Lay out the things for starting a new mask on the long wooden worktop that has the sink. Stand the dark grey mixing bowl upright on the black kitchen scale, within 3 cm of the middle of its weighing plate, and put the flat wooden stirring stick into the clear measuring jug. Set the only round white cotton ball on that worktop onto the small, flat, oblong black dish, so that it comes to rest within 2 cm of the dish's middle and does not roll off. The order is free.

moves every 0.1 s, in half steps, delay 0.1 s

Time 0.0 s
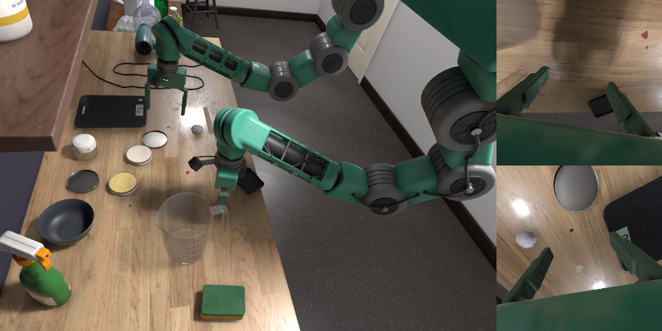C546 R458675469496599487400496502104e550641484 L508675387495600505501495600104e601637372

hold
L503490510501500506500
L510474525501500514500
L517452537502500526500
L524430540503500534500
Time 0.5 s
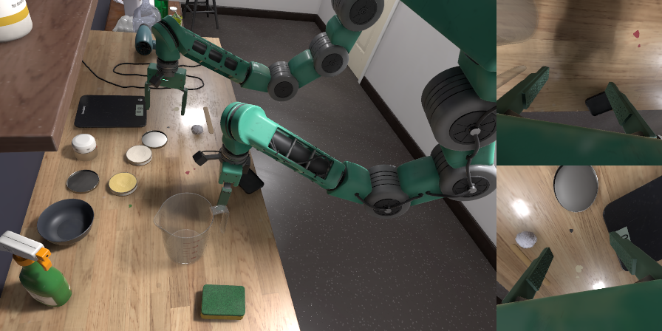C546 R458675469496599487400496502104e550641484 L509671390489599505501495600104e604637372

L526412526503498540500
L526406502504498542500
L520414478503500538500
L513428465503500532500
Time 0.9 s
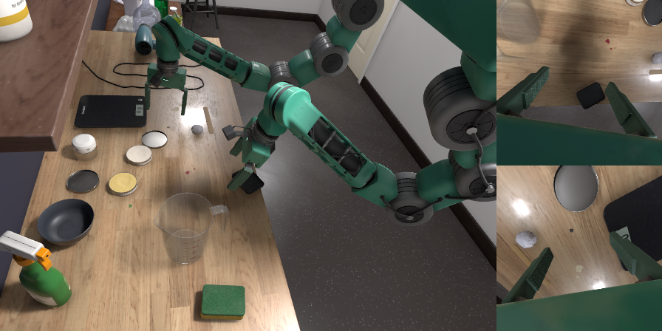C546 R458675469496599487400496502104e550641484 L514654393462592507502493600104e618639369

L507446461502500524500
L503462464502498520500
L502476476501500514500
L501490490
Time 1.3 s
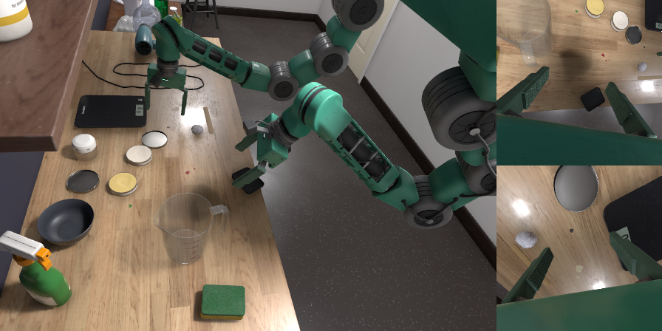C546 R458675469496599487400496502104e550641484 L516644386447585508503492600104e629638368

hold
hold
hold
B500501500
B500509500
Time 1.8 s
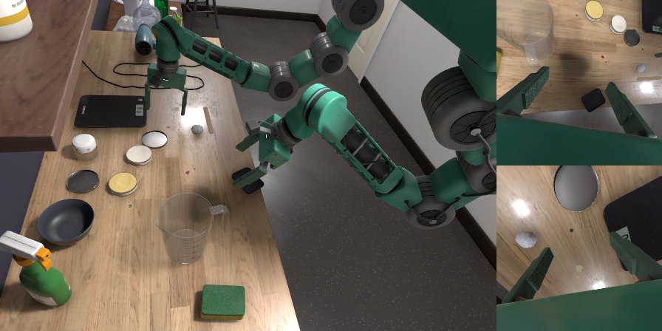C546 R458675469496599487400496502104e550641484 L516643386446584509504492600104e630638368

B500523500
B500538500
B500550500
B500558500
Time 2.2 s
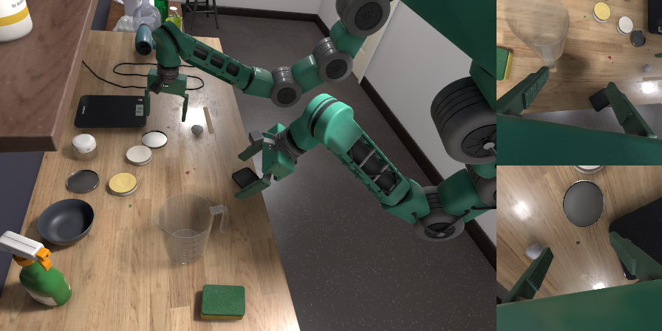C546 R459675461496599487400496502104e552641476 L517643377446584508503492600104e632638360

B500561500
L500500498 B500558500
B500550500
B500539500
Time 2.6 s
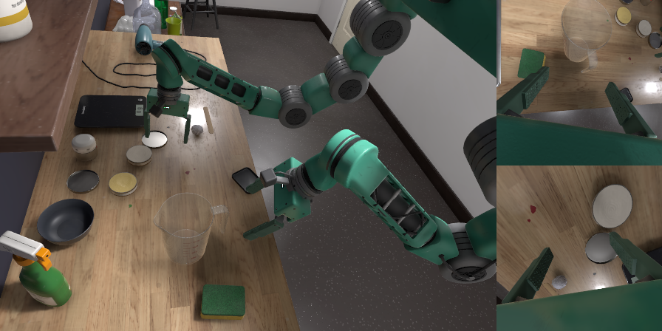C546 R464675436496599487400496502104e557641451 L522643352446584508504492600104e637638336

B500526500
hold
hold
hold
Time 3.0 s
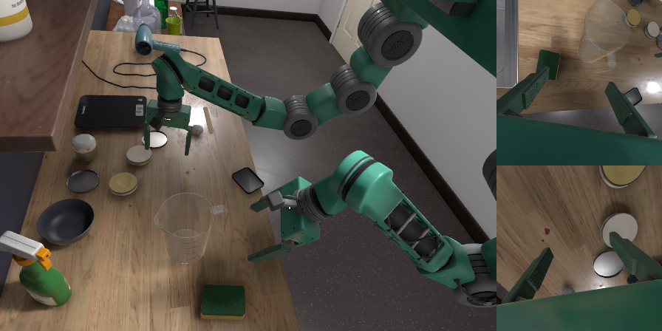C546 R467675424496599487400496502104e559641439 L524643340446584509504492600104e639638324

hold
hold
hold
hold
R488498477498506504460
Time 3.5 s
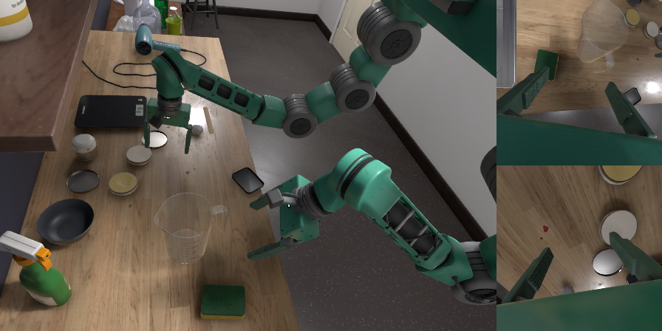C546 R466675425496599487400496502104e559641440 L524643341446584509504492600104e639638324

R474496452497514508460
R459494423493522515460
R450492406492528519500
R445490392488532521500
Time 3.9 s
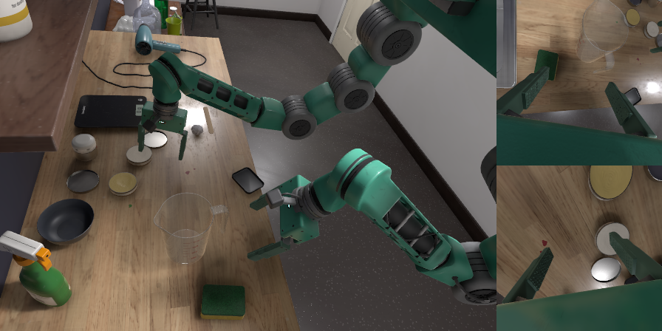C546 R462674417490598486401491510103e557641438 L524643341446584509504492600104e639638324

R442488389486532521460
R440488389484532521460
R440488389484532519460
R440488389482530520468
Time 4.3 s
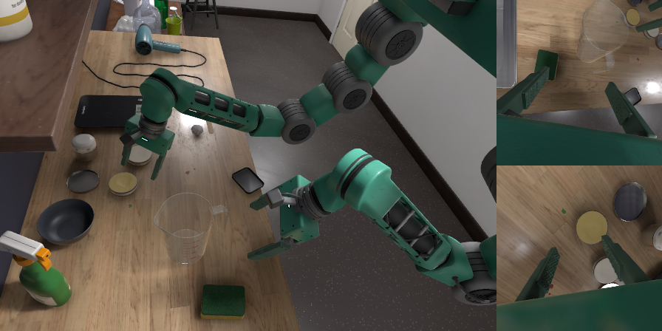C546 R450672395473595482408480532072e555640431 L524643341446584508504492600104e639638324

R442488389482530520500
R445488392482530520500
R447486396480528520500
R452488410481524518500
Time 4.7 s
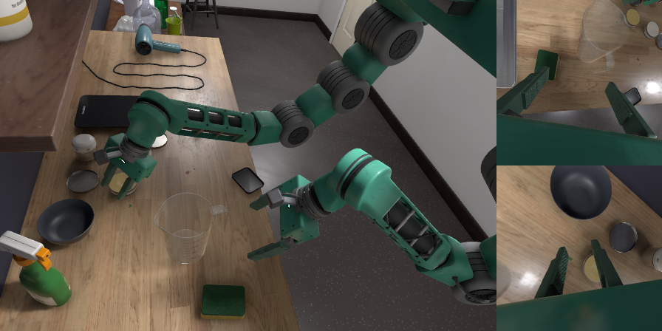C546 R439670374458588478419474553040e550636423 L524643341446584508503492600104e639638324

R459492423483520513500
R469492440487514511500
R476494456489510509500
R488496475
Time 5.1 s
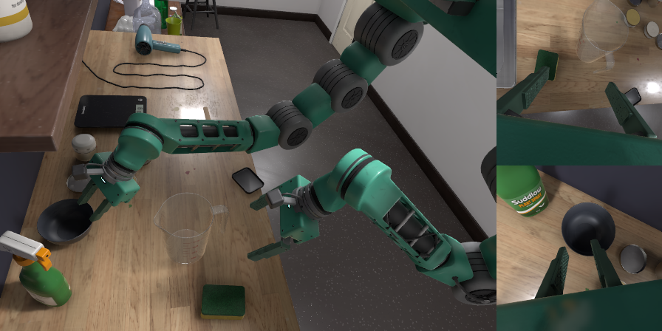C546 R430668358446581476430474567040e547632417 L524643341446584508504492600104e639638324

R495500492498502502500
hold
hold
hold
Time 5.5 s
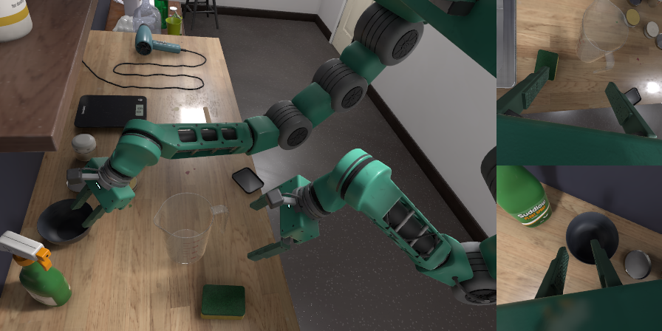C546 R429668355444579475433474569040e546631415 L524643341446584509504492600104e639638324

hold
hold
hold
R498500502
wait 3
R502506482
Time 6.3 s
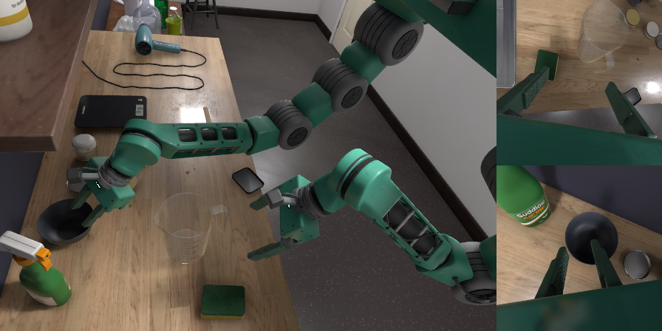C546 R429668355444579475433474569040e546631416 L524643341446584509504492600104e639638324

R501514466
R497532462
R490548475
R487556485
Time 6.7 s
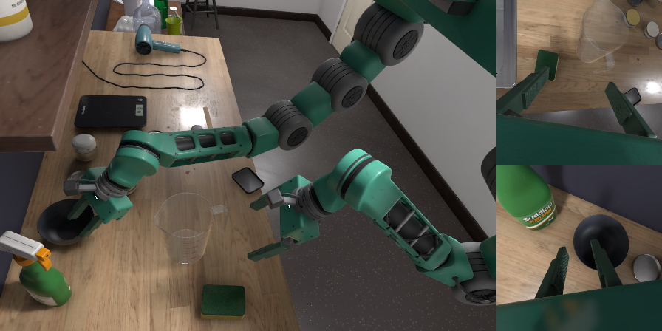C546 R428672349444579475433474569040e545629413 L524643341446584508504492600104e639638324

R487548489
R487536493
R492528497
hold
